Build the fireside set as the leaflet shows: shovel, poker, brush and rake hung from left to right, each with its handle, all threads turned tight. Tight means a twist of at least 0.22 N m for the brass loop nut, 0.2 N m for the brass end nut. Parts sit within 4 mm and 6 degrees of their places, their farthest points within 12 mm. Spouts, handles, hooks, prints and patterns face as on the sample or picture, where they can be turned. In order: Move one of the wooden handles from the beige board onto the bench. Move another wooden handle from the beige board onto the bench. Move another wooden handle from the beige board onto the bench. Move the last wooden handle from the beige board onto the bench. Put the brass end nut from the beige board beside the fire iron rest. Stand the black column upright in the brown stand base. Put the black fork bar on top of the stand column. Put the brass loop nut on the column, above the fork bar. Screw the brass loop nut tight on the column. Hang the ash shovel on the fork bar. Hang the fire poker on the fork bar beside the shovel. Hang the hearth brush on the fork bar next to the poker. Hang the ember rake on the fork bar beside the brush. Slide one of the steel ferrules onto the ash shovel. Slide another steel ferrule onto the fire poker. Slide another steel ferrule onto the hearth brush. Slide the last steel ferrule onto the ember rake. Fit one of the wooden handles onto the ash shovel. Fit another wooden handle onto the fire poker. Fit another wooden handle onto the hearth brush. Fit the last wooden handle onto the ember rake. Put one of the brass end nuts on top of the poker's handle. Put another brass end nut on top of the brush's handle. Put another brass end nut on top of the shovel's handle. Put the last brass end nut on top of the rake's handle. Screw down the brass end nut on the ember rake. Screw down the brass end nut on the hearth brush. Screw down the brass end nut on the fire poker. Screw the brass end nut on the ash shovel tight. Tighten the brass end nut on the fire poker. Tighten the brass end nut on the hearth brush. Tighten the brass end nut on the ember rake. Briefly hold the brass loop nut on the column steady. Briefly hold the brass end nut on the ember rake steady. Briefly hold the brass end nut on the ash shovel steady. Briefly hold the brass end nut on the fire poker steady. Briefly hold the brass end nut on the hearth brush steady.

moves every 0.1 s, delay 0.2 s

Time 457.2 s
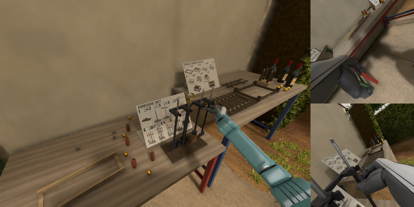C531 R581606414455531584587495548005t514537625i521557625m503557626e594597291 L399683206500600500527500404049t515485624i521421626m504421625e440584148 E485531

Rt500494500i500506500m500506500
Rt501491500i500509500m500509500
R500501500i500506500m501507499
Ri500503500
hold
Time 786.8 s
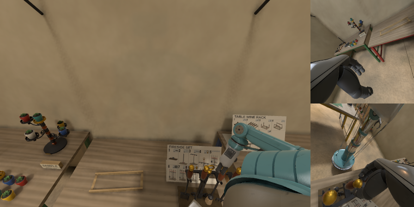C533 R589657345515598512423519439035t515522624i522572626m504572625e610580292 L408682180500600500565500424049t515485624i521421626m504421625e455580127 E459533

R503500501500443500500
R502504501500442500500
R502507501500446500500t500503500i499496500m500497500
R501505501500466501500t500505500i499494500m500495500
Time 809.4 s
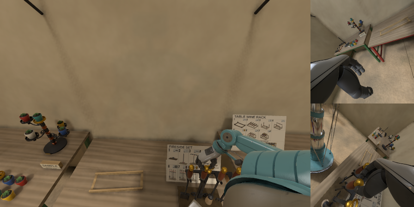C533 R566658347519598497404520520019t514528624i522563625m504562625e609583287 L408682180500600500565500424049t515485624i521421626m504421625e455580127 E459533

R500500502500554501500
R500500502500554500500
R500500502500554500500t504514496e461540475
R500500502500554500500
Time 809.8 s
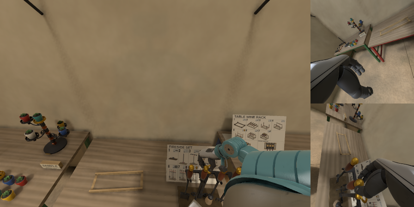C533 R566659348510598484446519582019t514528624i521563625m504562625e605593273 L408682180500600500565500424049t515485624i521421626m504421625e455580127 E459533

R501500501500554500500
R501500501499554499500
R500501500499554500500e460524509
R500501499499554500500e475514517
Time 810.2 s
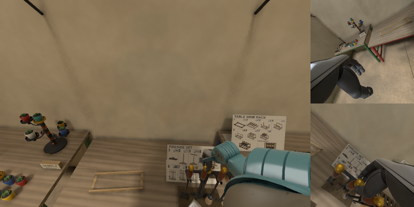C533 R567659348496598482520519596019t515528624i521563625m504562625e587608264 L408682180500600500565500424049t515485624i521421626m504421625e455580127 E459533

R501500499499554500500e481510522
R501500499499554499500e475511525
R500500499499554499500
R499500498499554500500
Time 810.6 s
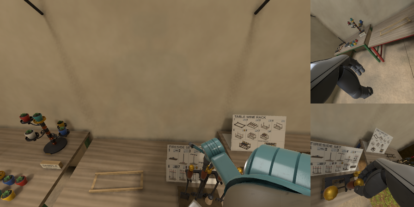C533 R567659348483598490582519553019t515528624i521563625m504562625e574616269 L408682180500600500565500424049t515485624i521421626m504421625e455580127 E459533

R500500499500555500500e440510528
R500500499499551500500e424504530
R497500498498532500500e444499522
hold
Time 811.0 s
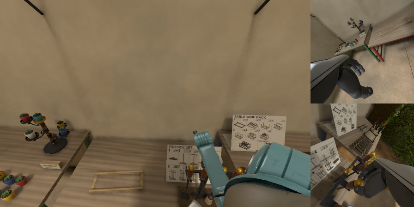C533 R568658348481598506596519478019t515528624i521563625m504562625e556621279 L408682180500600500565500424049t515485624i521421626m504421625e456580127 E459533

hold
hold
R499500500
hold
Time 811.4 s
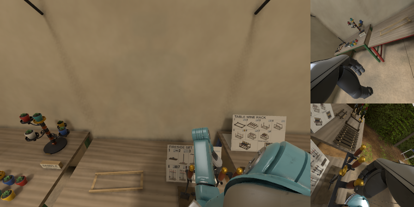C533 R568659348484598509586519452019t516529624i521563625m504562625e542621285 L408682180500600500565500424049t515485624i521421626m504421625e455580127 E459533

Rt501510498i499492498m500498500
Rt500503499i500497499m500499500
Rt500499500i500501500m500501500
Rt500499500i500501500
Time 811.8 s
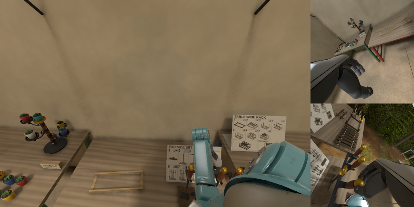C533 R567659348484598509586519452020t515528624i521564625m504562625e542621285 L408682180500600500565500424049t515485624i521421626m504421625e455580127 E459533

Rt500499500i500502500m500502500
Rt500498500i500502500m500503500
Rt500495500i500506500m500507500
Ri500506500m500507500
Ri500504500
hold
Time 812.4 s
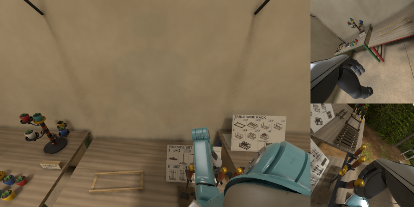C533 R567659348484598509586519452027t515525624i521568626m504567625e541621285 L408682180500600500565500424049t515485624i521421626m504421625e455580127 E459533

R500500500500497500500
R500496501500479500500
R500493502500458500500
R500495502500448500500
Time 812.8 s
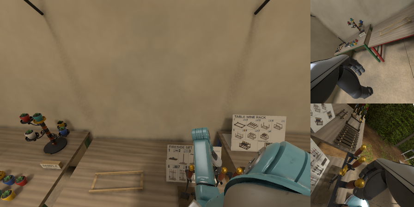C533 R567659348483598509587519454035t515522624i521572626m504572625e542621285 L408682180500600500565500424049t515485624i521421626m504421625e455580127 E459533

R500498502500446501500
R499499502500446501500e550493473
R498500502500446500500
R498501501500446501500e554483480
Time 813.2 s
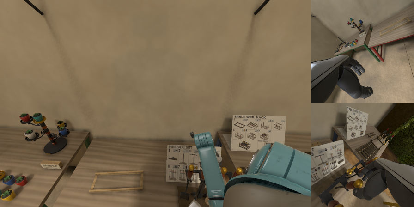C533 R567657348482598496596519519035t515522624i521572626m504572625e554621274 L408682180500600500565500424049t515485624i521421626m504421625e455580127 E459533

R497500501500446501500
R498499500500446501500
R498500500500446501500
R498500500500447501500
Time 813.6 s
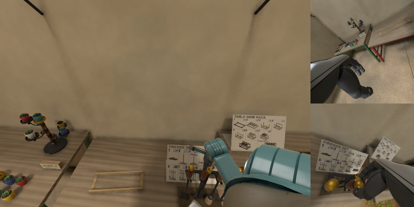C533 R566657348491598483554519582035t515522624i521572626m504572625e576615266 L408682180500600500565500424049t515485624i521421626m504421625e455580127 E459533

R499500500500447501500
R499500499500446501500
R499500499500446502500
R500499499500447501500
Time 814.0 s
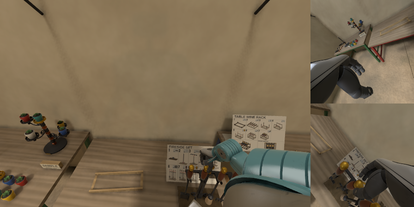C533 R566657348505598481480520596035t515522624i521572626m504572625e596602267 L408682180500600500565500424049t515485624i521421626m504421625e455580127 E459533

R500499499500447501500
R500500499500446501500e510477535
R501500499500446501500
R501499498500446500500
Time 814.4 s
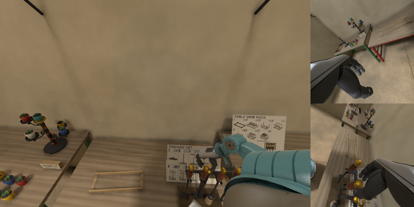C533 R566657347517598490418520553035t515522624i521572626m504572625e609586280 L408682180500600500565500424049t515485624i521421626m504421625e455580127 E459533

R501499498500446500500
R501499499500446500500
R502500499500446500500
R502500499500446500500
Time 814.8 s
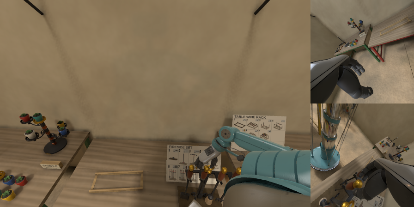C533 R566657347519598504404519479035t515522624i521572626m504572625e609580295 L408682180500600500565500424049t515485624i521421626m504421625e455580127 E459533

R502501500500446500500
R502503500500446500500
R503506501500450500500t500503500i500497500m500497500
R502505501500468500500t500505500i500494500m500495500
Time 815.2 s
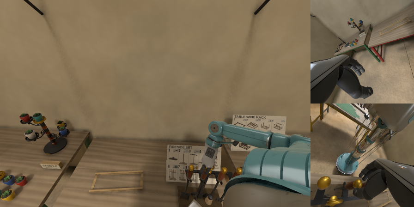C533 R567657347510598517448519417035t515522624i521572626m504572625e605575308 L408682180500600500565500424049t515485624i521421626m504421625e455580127 E459533

Rt500505500m500495500
Rt500504500i500494500m500495500
Rt500504500i500494500m500495500
Rt500504500i500494500m500495500
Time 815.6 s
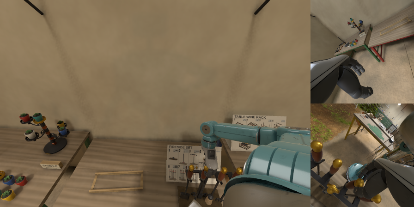C533 R567659347501598519493519402026t515526624i521567626m504567625e602574314 L408682180500600500565500424049t515485624i521421626m504421625e456580127 E459533

Rt500499500i500500499m500495500
Rt500503499i500496499m500499499
Rt501509498i499493498m501499499
Rt501512497i499492498m501499499
